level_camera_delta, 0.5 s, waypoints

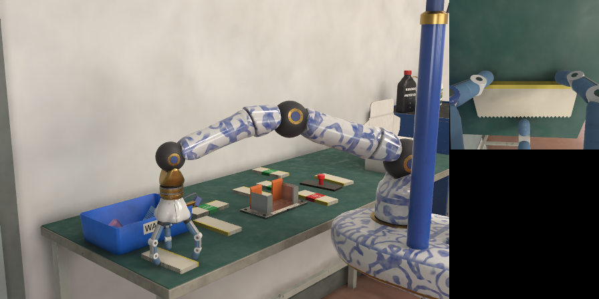R -135 546 1296, 0 100 0, 32 0 -95, 94, tips 0 -54 147, 48 27 147, -48 28 147. Base. Camera 1387, 0 21 98, 100 1 0

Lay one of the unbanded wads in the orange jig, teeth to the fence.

R499508499500500500473t500506500i484491500m502498500 B500500500
